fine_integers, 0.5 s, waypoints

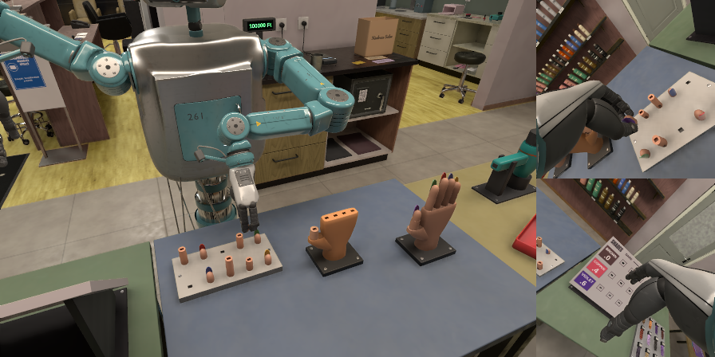R 375 -426 1157, 0 0 -100, 100 0 0, 96, tips 15 -12 123, 21 106 124, 4 106 125. L 490 -11 922, 1 0 -100, -100 0 -1, 11, tips 15 -32 125, 21 -59 126, 4 -57 125. Base. Camera 1043 -162 1431, -78 30 -56, 36 93 -1
37493,-42559,115661,22206,22223,6,9600,1503,-1200,12308,2122,10561,12426,404,10631,12534,48964,-1080,92168,-22193,22165,-126,1147,1515,-3183,12473,2109,-5922,12601,402,-5738,12495,0,0,0

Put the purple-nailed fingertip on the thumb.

37497,-42563,115666,22205,22220,-4,9600,1500,-1198,12309,2123,10560,12426,403,10630,12534,54721,9351,95860,-22366,22082,-4,0,1613,-3879,12275,2078,-5483,12466,411,-5611,12432,2,-3,0
